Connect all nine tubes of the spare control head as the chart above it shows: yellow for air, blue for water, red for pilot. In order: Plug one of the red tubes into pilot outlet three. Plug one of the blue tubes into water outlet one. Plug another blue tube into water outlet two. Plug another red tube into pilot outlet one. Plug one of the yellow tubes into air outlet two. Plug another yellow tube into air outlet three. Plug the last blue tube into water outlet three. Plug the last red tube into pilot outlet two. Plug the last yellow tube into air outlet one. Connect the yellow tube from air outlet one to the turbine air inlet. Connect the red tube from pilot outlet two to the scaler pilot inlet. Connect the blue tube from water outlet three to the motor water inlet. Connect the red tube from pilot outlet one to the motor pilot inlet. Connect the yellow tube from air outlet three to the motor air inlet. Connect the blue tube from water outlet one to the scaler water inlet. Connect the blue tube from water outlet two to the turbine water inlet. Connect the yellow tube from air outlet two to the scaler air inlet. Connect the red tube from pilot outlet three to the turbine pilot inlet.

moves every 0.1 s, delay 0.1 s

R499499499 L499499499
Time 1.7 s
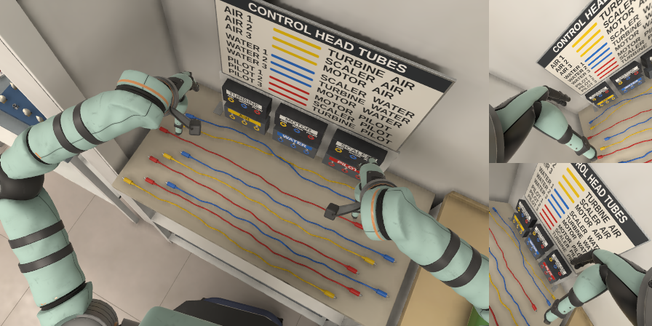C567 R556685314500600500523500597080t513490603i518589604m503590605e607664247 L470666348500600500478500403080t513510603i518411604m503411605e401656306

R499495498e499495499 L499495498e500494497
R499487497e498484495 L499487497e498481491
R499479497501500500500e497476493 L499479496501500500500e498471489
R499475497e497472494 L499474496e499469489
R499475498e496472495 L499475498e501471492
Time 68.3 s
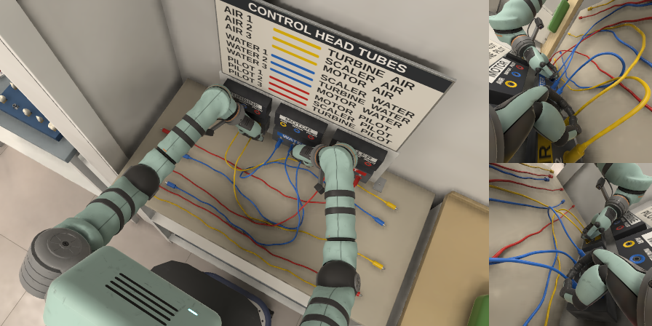C567 R539767364510598515419499558000t515532590i516544592m505538553e551726275 L503767383507598517407500538000t515468590i516456592m506463553e435729332

R501499501 L500498501
R500498500 L500498500
R500498500
L500497500
R500498500
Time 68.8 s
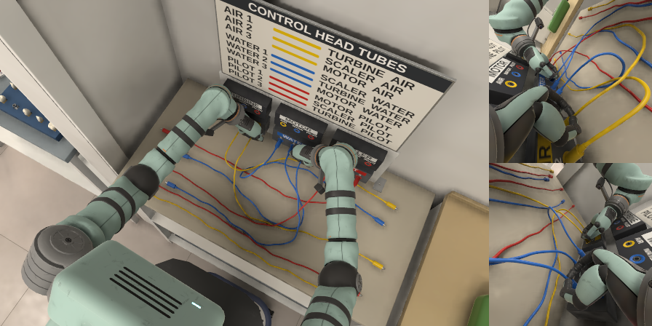C567 R539767364510598515419499559000t515532590i516544592m505538553e552727274 L503767383507598517407500538000t515468590i516456592m506463553e434730332

hold
hold
R499498499 L500498499
R499498498 L499498498m500499499
Rt502515491i503486489m500500502 Lt502485490i503514488m500500501
Rt501503497i501499496m500499506 Lt500497497i500501496m499500505
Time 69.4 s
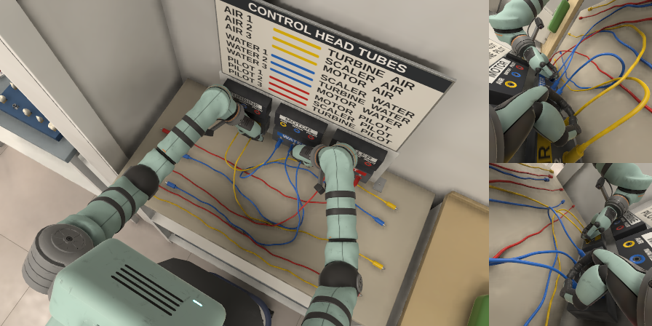C567 R539767364510598515419499559000t515532590i516544592m505538553e552728274 L503767383507598517407500537000t515468590i516456592m506462553e433730332

Rt500494501i499509499m500499505 Lt500506500i499491499m499501509
Rt500492501i499510499m500499507 Lt500507501i499490499
Rt500492501i498510500m500500505 Lt500508501i499490500
Rt500496501i499504501 Lt500504500i500496500
Rt500499500i500500501 Lt500501500
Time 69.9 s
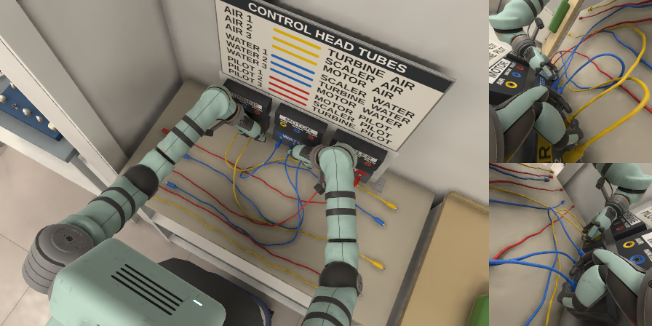C567 R539767364510598515419499559008t515524590i515555591m505536562e552728273 L503767383507598517407500538008t515475591i515445591m505463562e433731331

R499497498t500501500 L499497498i500501500
R498490495i500499500 L498490496
R497483491 L495483492
R496480479 L485479484500498500500
R497480466500501500500 L475480478500496500500e475518489
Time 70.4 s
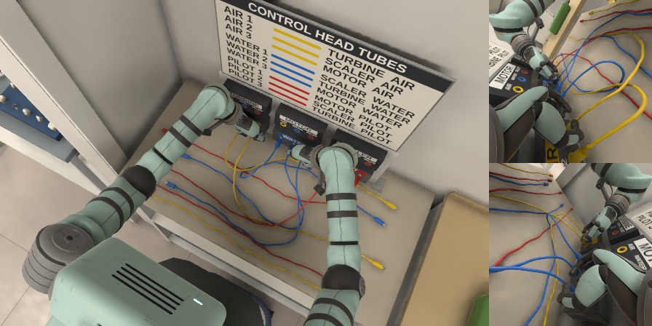C567 R538763361510598515419499559007t515525591i515554592m505536562e554728272 L501762381507598517407500537008t515475591i515446591m505463562e431731331

R504486456499506500500 L464487476500491500500e467522484
R511494450499511500500 L456494477500487500500e461522480
R515498452500515500500 L456497482500484500500e462519478
R518500456499517500500 L459499487499482500500e466515478
R520501458499518500500 L460501490499481501500e469512478
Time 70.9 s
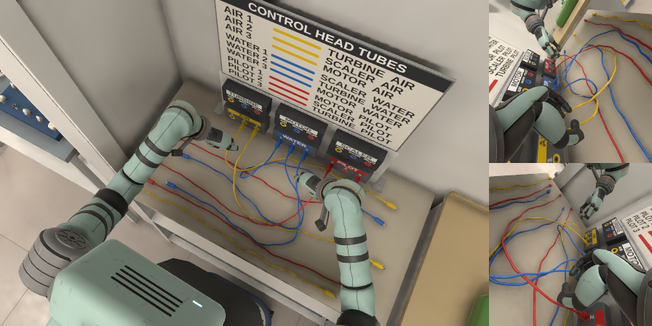C567 R543758337514598513432500573007t515525591i515554592m505536562e563738250 L480757369503598520401500515008t515475591i515446591m505463562e412743321

R520501458499519499500 L460501490500481501500e471510476
R520501458499519499500 L460501490501481501500e473509474
R520501458500519499500 L460501490501481501500e475508474
R520501458500519499500 L460500490500482501500e476507473
R519501459499518499500e494505461 L460500490500482501500e479505473
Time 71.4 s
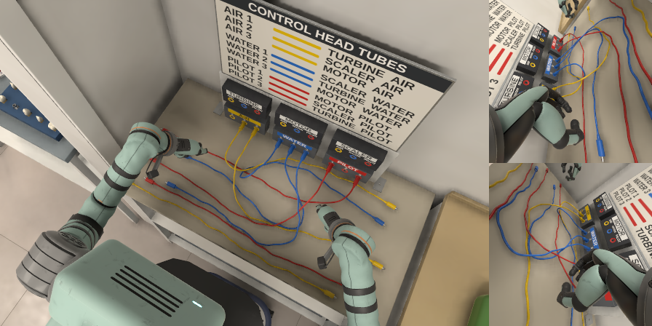C567 R554759314519598508462500592007t515525591i515554592m505536562e565743226 L458758364495598521402499478008t515475591i515446591m505463562e396749306

R519502462499518499500 L461501491501481501500
R517503465499519499500 L461502491501481501500
R516504467499519498500 L462502491500481501500
R514504470500519498500 L465503491501481501500
R512505473500519499500 L467504491501481501500e495504468
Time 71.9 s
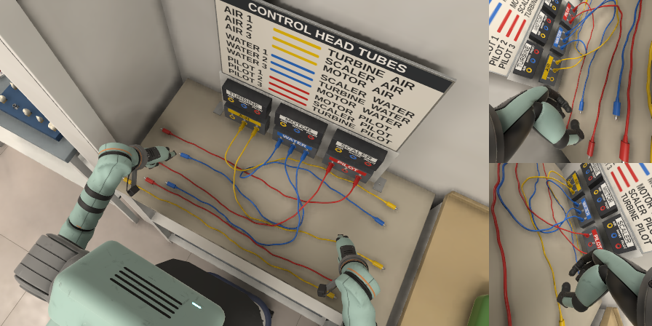C567 R564761294522598500496501600007t515525591i515554592m505536562e561745205 L436760358487597518416499445008t515475591i515446591m505463562e385751290

R511506475500519499500 L468505492501481501500e499503470
R511507477500519499500 L470507492501481501500e501503471
R509507480499519498500 L473508493501482501500e503503473
R508507483499519498500 L476509493501482501500
R507507485500517499500 L478509494500483501500
